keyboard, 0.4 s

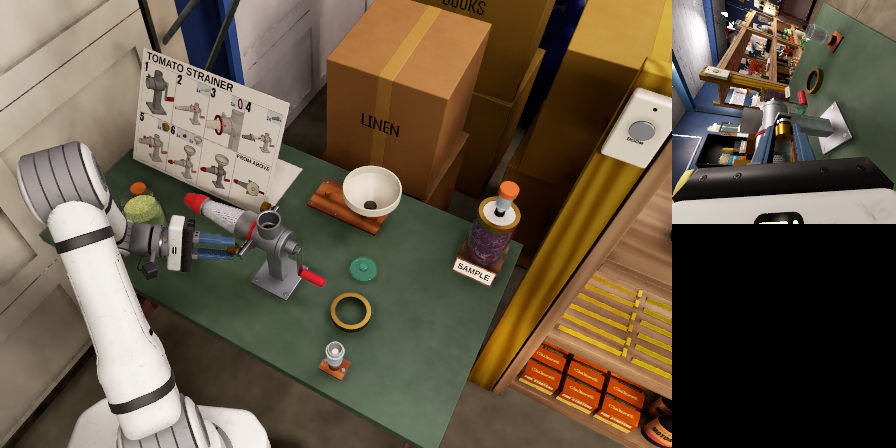R -209 959 636, 98 20 2, -18 92 -34, 25. Camera 1111, 1 81 59, 100 -2 0

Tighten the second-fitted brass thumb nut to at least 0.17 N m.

> f1 s1 i4 l3 x7
